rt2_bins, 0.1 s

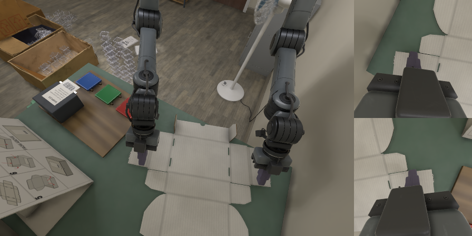R 611 -207 895, 45 -2 -89, -4 -100 0, 0. L 628 203 895, 45 8 -89, -4 -99 -12, 0. Base. Camera 770 -116 1457, -52 2 -85, -10 99 8

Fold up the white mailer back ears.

0 137 126 127 128 128 128 255 137 128 127 129 125 128 254 128 128 128
